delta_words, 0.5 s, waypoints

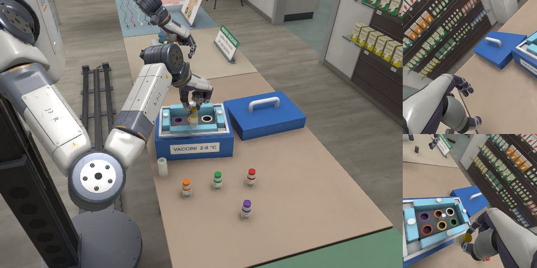R -27 520 750, -1 100 0, 72 1 70, 7, tips 16 32 124, 16 62 125, 7 45 63, -10 43 56, -22 42 51. L -84 535 1141, 0 100 0, -100 0 -8, 52, tips 15 -13 125, 24 -80 125, 6 -80 125, -10 -40 66, -21 -39 59. Base. Camera 728, -1 64 77, 100 1 0

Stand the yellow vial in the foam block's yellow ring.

R left 4 down 24 away 71 cw 10 close 7t501511497i502490497m500500500r500500500l500500500 L right 0 tipaway 0 close 1t500500500i500500500m500499500r500500499l500500500 B500500500
